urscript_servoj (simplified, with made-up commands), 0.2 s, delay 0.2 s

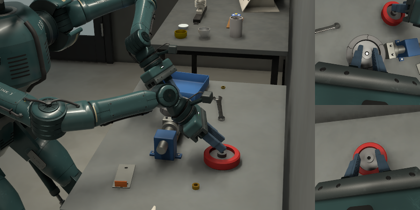R joints 77 3 -81 57 -131 51 37, 683 68 59, 64 31 -70, 43 -91 -1, 38. L joints 109 51 -116 124 -126 61 79, 500 181 100, 63 -7 -77, -11 -99 0, 23. Torso joints 257. Base. Camera 1096 -1073 804, -41 79 -46, 89 45 -3
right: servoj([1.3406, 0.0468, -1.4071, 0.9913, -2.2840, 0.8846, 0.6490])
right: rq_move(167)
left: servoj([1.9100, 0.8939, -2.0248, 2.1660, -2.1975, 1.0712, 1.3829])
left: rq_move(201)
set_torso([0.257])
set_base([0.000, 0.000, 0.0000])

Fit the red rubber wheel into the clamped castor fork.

right: servoj([1.3131, 0.0234, -1.4202, 0.9374, -2.2984, 0.8365, 0.6304])
left: servoj([2.0310, 0.9559, -1.9889, 2.1887, -2.0451, 1.1264, 1.2948])
left: rq_move(255)
set_base([0.000, 0.000, 0.0001])
